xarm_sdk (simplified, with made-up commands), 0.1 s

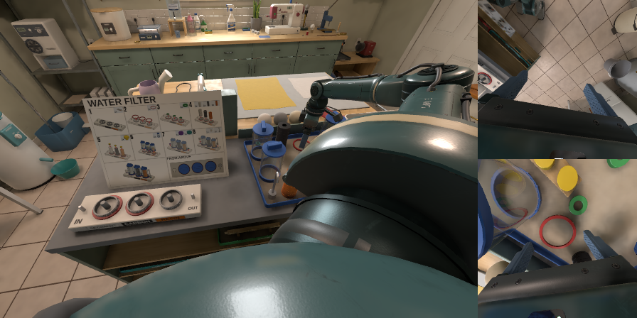R 307 -670 929, 2 0 -100, -35 94 0, 98. L 330 419 1206, 0 0 -100, 0 100 0, 110. Base. Head -45 46. Camera 86 -57 1403, 49 -49 -72, -71 -71 0
right.set_servo_cartesian([307.4, -669.8, 929.1, -179.8, 1.1, -159.7])
right.set_gripper_position(757)
left.set_servo_cartesian([330.0, 419.1, 1206.4, -180.0, 0.0, -179.9])
left.set_gripper_position(850)
base.move(0.0, 0.0, 0.0)
head.move(-44.9, 45.7)

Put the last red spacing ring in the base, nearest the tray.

right.set_servo_cartesian([307.0, -669.5, 926.7, -179.9, 0.8, -160.0])
left.set_servo_cartesian([330.1, 418.9, 1206.2, -180.0, 0.0, -179.9])
head.move(-44.8, 45.7)
